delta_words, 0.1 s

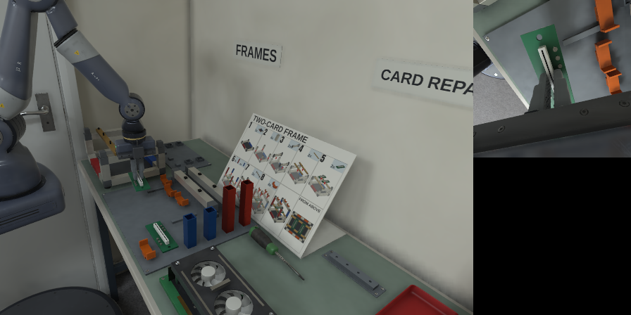R -292 460 852, 0 100 0, 88 0 48, 8. Base. Camera 547, 2 41 91, 100 -5 0

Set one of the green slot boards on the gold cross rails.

R left 15 up 46 away 24 cw 8 close 7
